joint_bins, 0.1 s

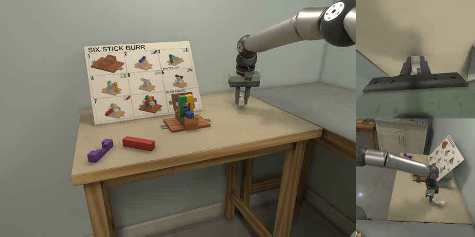R joints 15 75 32 38 -38 63 -153, 802 -81 34, 18 -6 -98, 34 94 0, 23. Torso joints 506. Camera -19 448 335, 89 -28 -37, -31 -95 -3

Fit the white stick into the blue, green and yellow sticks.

126 121 130 138 123 129 153 30 128
